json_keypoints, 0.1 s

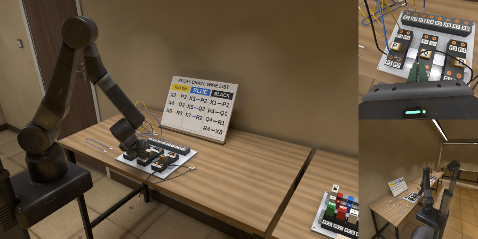R 367 -226 57, 56 20 -81, 34 -94 0, 5. Base. Camera -372 -1022 677, 73 56 -39, 59 -80 -5
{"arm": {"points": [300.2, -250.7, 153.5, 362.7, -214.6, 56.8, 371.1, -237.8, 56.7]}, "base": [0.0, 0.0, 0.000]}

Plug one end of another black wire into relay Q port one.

{"arm": {"points": [299.4, -250.9, 152.3, 360.1, -207.5, 56.3, 373.7, -244.8, 56.2]}, "base": [0.0, 0.1, 0.000]}
